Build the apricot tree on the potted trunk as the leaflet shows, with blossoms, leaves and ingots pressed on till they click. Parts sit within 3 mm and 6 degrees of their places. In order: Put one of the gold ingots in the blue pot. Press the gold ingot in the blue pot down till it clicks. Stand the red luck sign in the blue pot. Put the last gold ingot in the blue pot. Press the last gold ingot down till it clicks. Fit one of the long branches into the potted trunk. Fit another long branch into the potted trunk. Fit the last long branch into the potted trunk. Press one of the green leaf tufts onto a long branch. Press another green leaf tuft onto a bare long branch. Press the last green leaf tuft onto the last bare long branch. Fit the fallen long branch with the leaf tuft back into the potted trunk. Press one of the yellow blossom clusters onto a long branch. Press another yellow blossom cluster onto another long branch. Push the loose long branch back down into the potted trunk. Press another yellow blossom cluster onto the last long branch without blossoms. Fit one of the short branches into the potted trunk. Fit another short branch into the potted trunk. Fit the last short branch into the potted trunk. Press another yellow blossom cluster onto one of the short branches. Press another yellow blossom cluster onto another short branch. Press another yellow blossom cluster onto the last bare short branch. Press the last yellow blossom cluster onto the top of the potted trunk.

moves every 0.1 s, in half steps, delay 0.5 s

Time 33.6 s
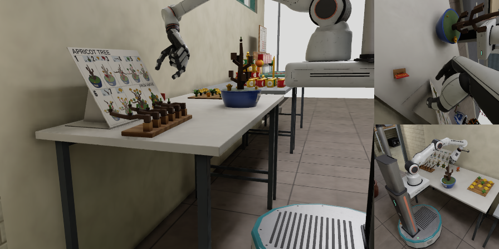C511 R475509623451578461587546481044t521521677i522611678m508562606r486557594l470555584e561423591

R506482487516466491500
R506484487516466491500
R505484485516468491500
R504482484516468491500
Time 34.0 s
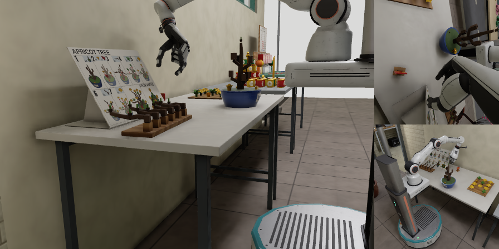C511 R477506621463584459590543506044t521521677i522611678m508562606r486557594l470555584e559420586

R503486485516468491500
R502486483517466490500
R500486484517466490500
R501486486516468488500
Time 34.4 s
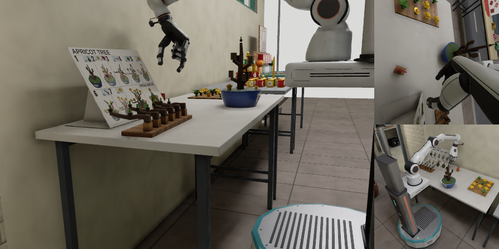C511 R479503618479590462587535534044t521521677i522611678m508562606r486557594l470555584e557417580

R504488486516470488500
R504490486516470488500
R504488486519470489500
R503488489517472490500
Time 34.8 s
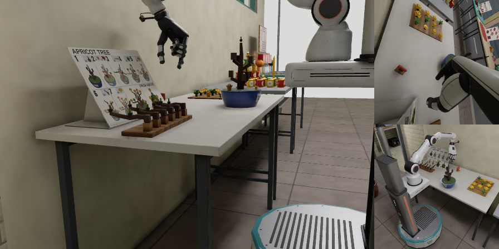C511 R480500615494595470577523559044t521521677i522611678m508562606r486557594l470555584e556413573

R504492491513478490500
R504494495509486492500
hold
hold
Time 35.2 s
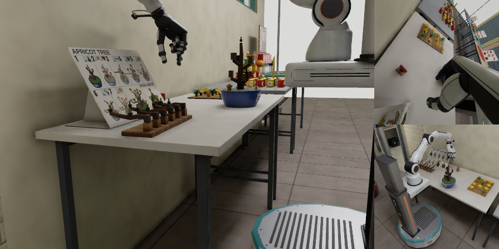C511 R481498614508598483563508577044t521521677i522611678m508562606r486557594l470555584e556410566

hold
hold
hold
R504500502
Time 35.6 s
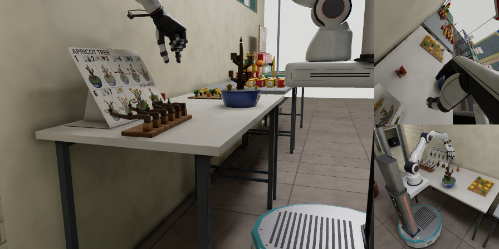C511 R482497613515599491554500584044t521521677i522611678m508562606r486557594l470555584e556408562

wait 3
B498496500
B491486501
B483473502
B477463502
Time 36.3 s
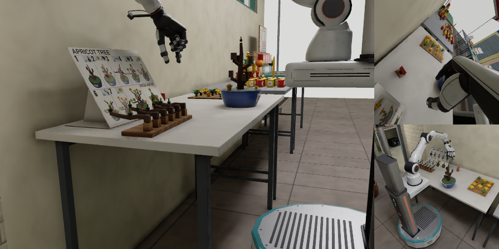C511 R482497613515599491554500584044t521521677i522611678m508562606r486557594l470555584e556408562

B474458503
B475460503
B480467502
B487479501
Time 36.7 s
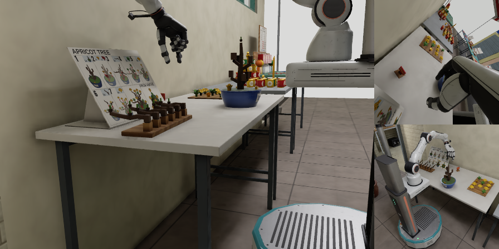C511 R485497615515598491554499584044t521521677i522611678m508562606r486557594l470555584e562408566

hold
hold
hold
hold
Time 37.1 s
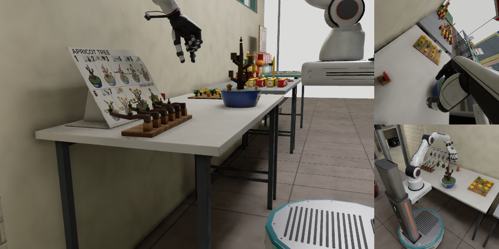C511 R503497626515599491553500585044t521521677i522611678m508562606r486557594l470555584e578408577

hold
R497502502501496502500
R489508504502490503500
R478516510503480505500
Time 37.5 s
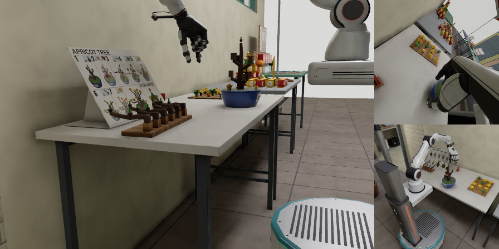C511 R505497628515599491553500585044t521521677i522611678m508562606r486557594l470555584e580408578

R468522513502472508500
R464528513503468510500
R460530515504466511500
R462532514502466512500
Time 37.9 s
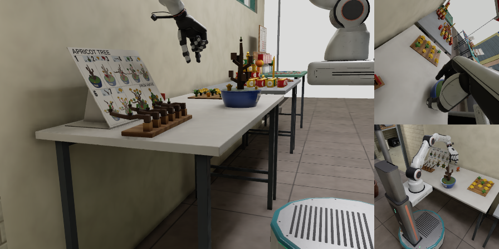C511 R504498628514599492550500587044t521521677i522611678m508562606r486557594l470555584e580408578

R461532517503466514500
R462530519502466515500
R461530517501464513500
R463530516501466513500
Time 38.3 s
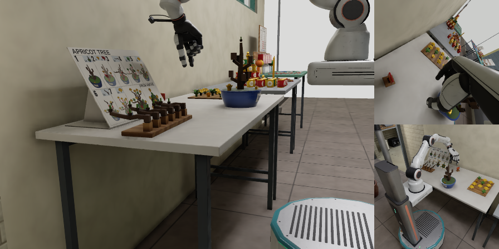C511 R497504631511599497531500595044t521521677i522611678m508562606r486557594l470555584e580408577

R462532519499466514500
R463534521497466515500
R464534518497464515500
R464534518497464515500
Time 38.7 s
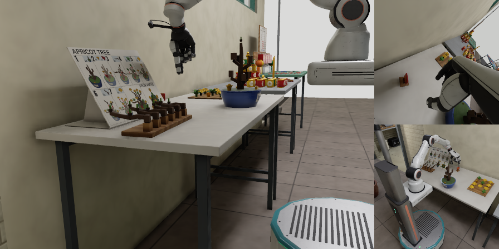C511 R487511635504600500505500600044t521521677i522611678m508562606r486557594l470555584e581407578

R464534518496466514500
R466534517496468514500
R470528517495470512500
R478518514496478509500
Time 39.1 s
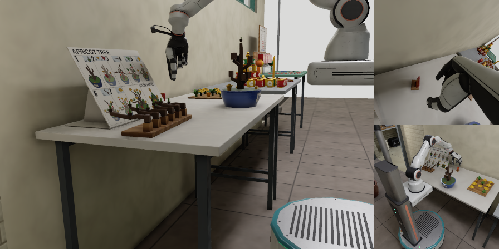C511 R478519639496600498479501598044t521521677i522611678m508562606r486557594l470555584e581409582

R486510512498486508500
hold
hold
hold
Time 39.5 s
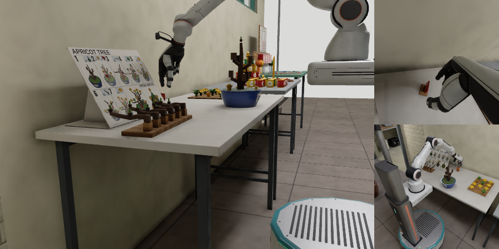C511 R469527641489599494454501589044t521521677i522611678m508562606r486557594l470555584e580413588

hold
R502514499502494503500t500505500i500497500
R503528496505488504500t500506500i500495500
R503532498504488503500i500495500
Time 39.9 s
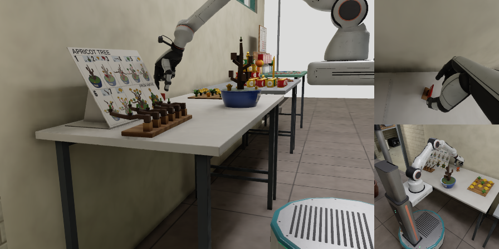C511 R466529643487599491446501584044t521521677i522611678m508562606r486557594l470555584e580414590

R502524499502490503500t500504499i500496499m500500499
R502520499t501513498i501488498m500500496r500501497l500501498
R502514499t500503500i500496500m500500499r500500499l501500500
R502508499t500508499i500491499m500500497r500500497l501500498
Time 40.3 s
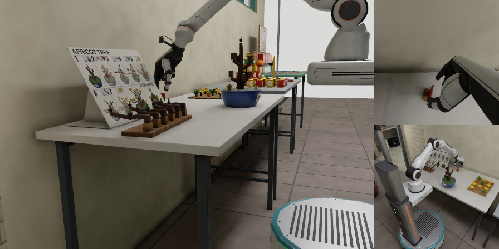C511 R466531643486599492444499583041t521524677i522610678m508562606r486557594l470555584e579415590

R503504501t500493501i499505501m500500503r500500502l500500501
Rt500494501r500500502l500500501
Rt500492501i499506501
Rt500497500
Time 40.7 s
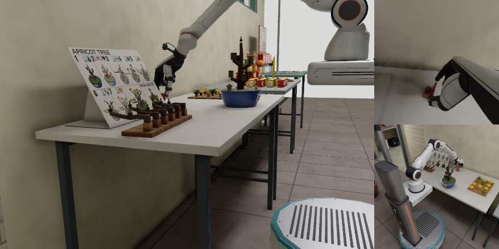C511 R466537643485598492439497579026t522534676i522601677m509561603r486558592l469556583e578417591

Rt500499500
Rt500503500i500497500
Rt500506500i500493500
hold
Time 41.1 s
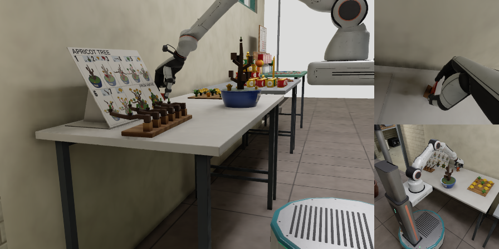C511 R466538643484598492439497579033t521529677i522605678m509561605r486557594l470556584e578418591

Rt500505500i500493500
Rt500504500i500493500
Rt500504500i500493499
Rt500502500i500496499m500501499
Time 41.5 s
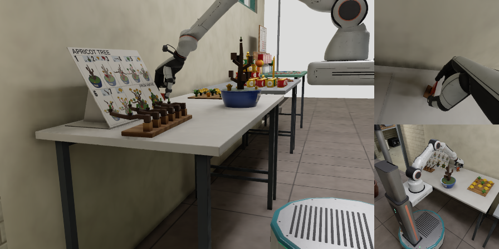C511 R466538643484598492439497579031t521530677i522603679m509561606r486557594l470555584e578418591

Rt500506499i500493498m500501497r500500497l500500498
Rt501511498i501490498m500499495r500500496l501501496
Rm500500495r500500496
Rt501512498i501489498m500500495r500500496l501501496
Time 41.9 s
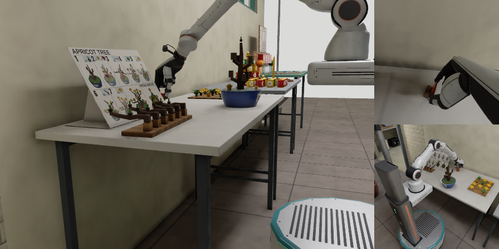C511 R466538643484598492439497579025t521533677i522598679m509561606r486557594l470555584e578418591

Rm500500495r500500496l501501497
Rm500500496r500500496l501501497
Rm500500496r500501496l500501497
Rm500500496r500501496l500501497
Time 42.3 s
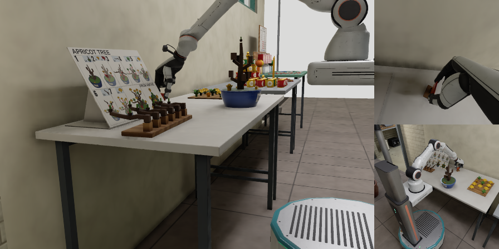C511 R466538643484598492439497579024t521534677i522596678m509561601r486557590l470556581e578418591

Rm500500496r499501496l500501497
Rm500501496r499501496l500501497
R502498499500502500500
R502498499500510500500m500502498r500502498l500501498
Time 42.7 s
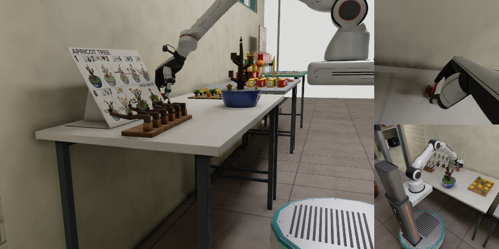C511 R466538643484598492439497579024t521534677i521596678m509562596r486557586l470557577e578418591

R502496499500516500500
R501496497501522502500
R502496499503526501500r499502499
R502498499502530499500
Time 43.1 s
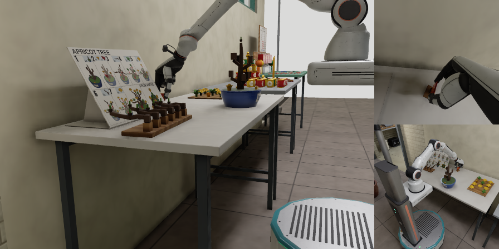C511 R466538643484598492439497580024t521534677i521596678m509562591r486558581l469559573e578418591

R501498497502530499500
R501498497502528499500
R502498499502522499500
R502498499
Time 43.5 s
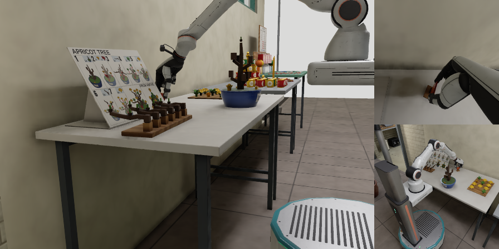C511 R466538643483598494451496587025t521534677i521596678m509564589r486560580l469560572e577418589

R502498499500502500500
hold
hold
hold
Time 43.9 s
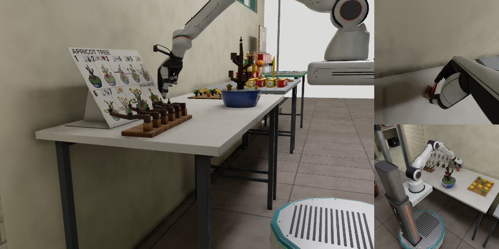C511 R466538643482598499471496596025t521534677i521596678m509564589r485561579l469560572e574421586

hold
hold
R501496502
hold
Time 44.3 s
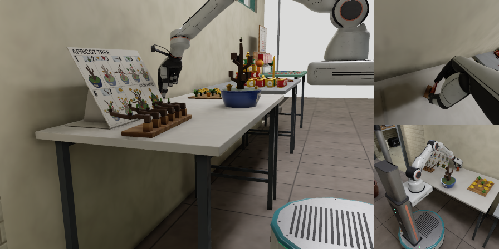C511 R466538643482598499473496596025t521534677i521596678m509564589r485561579l469560572e574421585

hold
R502482499
R503466498
R510448497
R520440495499502498500t500511497
R535428485499508498500
R551420472500510500500
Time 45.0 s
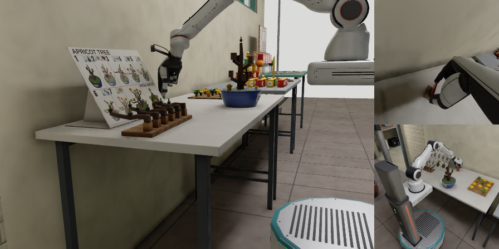C511 R466537643483598499473496596025t521534677i521596678m509564589r485561579l469560572e574421585

R561422461500512500500
R567430456499516498500
R574436452498518497500
R575442451498516497500
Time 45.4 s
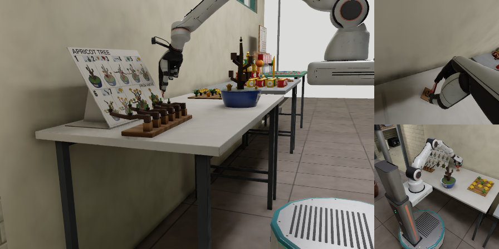C511 R470524641482598499476496597025t521534676i521596678m509564589r485561579l469560572e580411583

R580446450498516497500
R585452452498516497500
R590456456498516497500
R592458460498516497500
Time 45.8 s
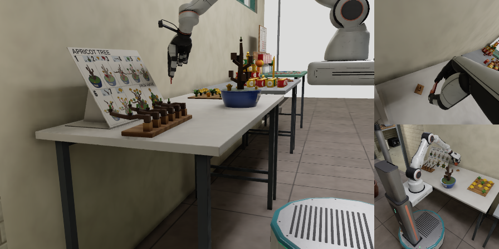C511 R482509633481598502486496599025t521534676i521596678m509564589r485561579l469560572e592395576

R592458464498516497500
R593456466498514497500
R591452465498514497500
R592448464498514497500
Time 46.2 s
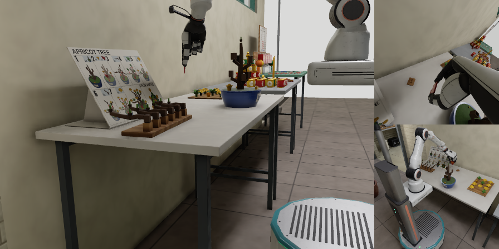C511 R500498623481598503498496600025t521534676i521596678m509564589r485561579l469560572e607383569

R591448467498514497500
R591450470497516495500
R592456471497516495500
R598464475498514497500
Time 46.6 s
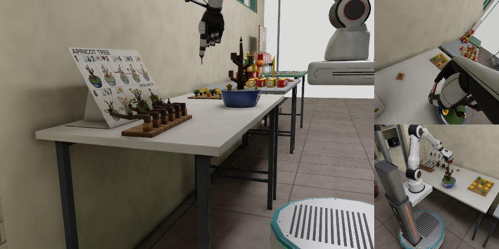C511 R520489615481598505509497600025t521534676i521596678m509564589r485561579l469560572e624375564

R605476482498514497500
R604490489498516497500
R601514500498514497500
R594538512498512497500
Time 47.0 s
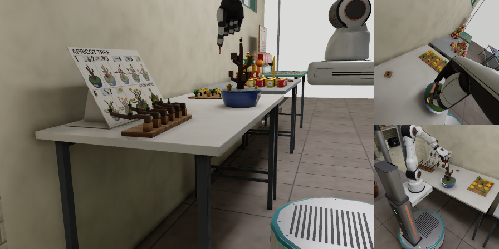C511 R540478608482598506520497598025t521534676i521596678m509564589r485561579l469560572e644372561

R581562521498512497500
R563578526501510497500
R538590531501506497500
R517594534501504497500
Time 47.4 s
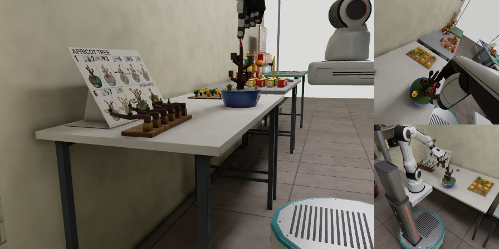C511 R562474604483598508530498595025t521534676i521596678m509564589r485561579l469560572e664373559

R498596533501504497500
R488588527
R488566520
R492542511
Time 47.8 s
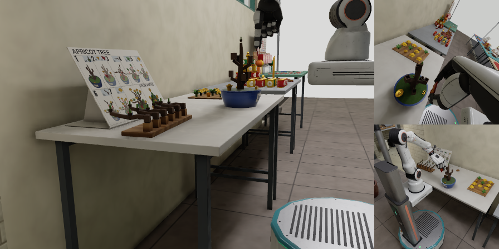C511 R578489609484598508537499593025t521534676i521596678m509564589r485561579l469560572e665373557

R496518505501500502500
hold
hold
hold
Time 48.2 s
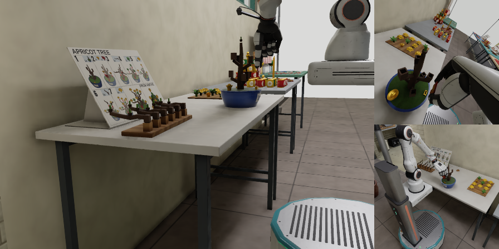C511 R577509616486599508539498592025t521534676i521596678m509564589r485561579l469560572e644372562

hold
R500500500
R498500501
R498500501
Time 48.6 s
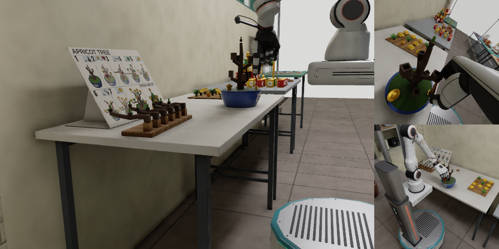C511 R576513617486599508539498592025t521534676i521596678m509564589r485561579l469560572e641372562

hold
hold
R504512503503502501500
R504522503505504502500
R501524502
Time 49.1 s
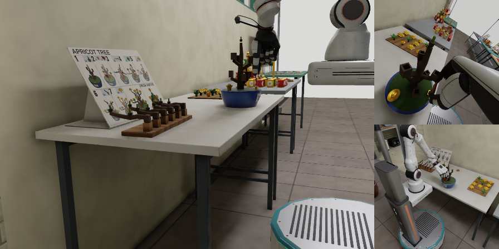C511 R576513617485599508539498592025t521534676i521596678m509564589r485561579l469560572e641372562

R501520502
R503510501
R502502499
hold
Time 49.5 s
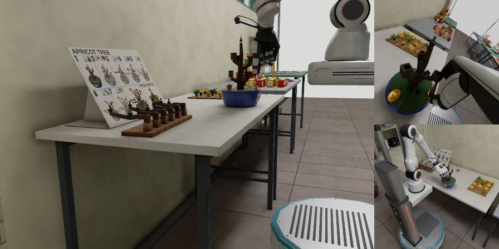C511 R576515617485598509540497592025t521534676i521596678m509564589r485561579l469560572e638372563

hold
hold
hold
R501506502
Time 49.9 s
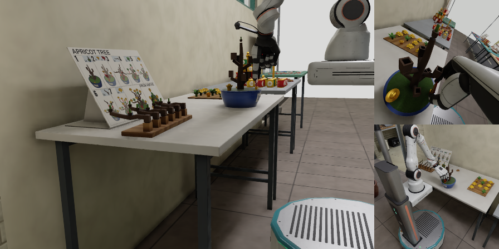C511 R576518617485598511541496591025t521534676i521596678m509564589r485561579l469560572e634373564

R501512502
R500512500
R502510499
hold
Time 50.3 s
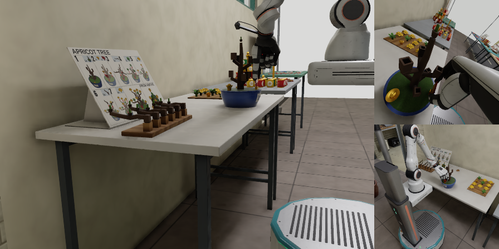C511 R576518617485598511541496591025t521534676i521596678m509564589r485561579l469560572e634373564

hold
hold
hold
R500498500t500508499i501491498
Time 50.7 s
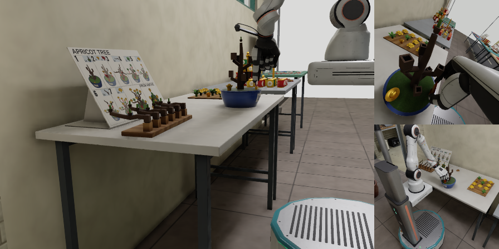C511 R576521617485598511541496591025t521534676i521596678m509564589r485561579l469560572e631374565

Rt500503500i500497500
R500498500t500499500i500501500
Rt500499500i500501500
Rt500498500i500502500
Rt500498500i500502500
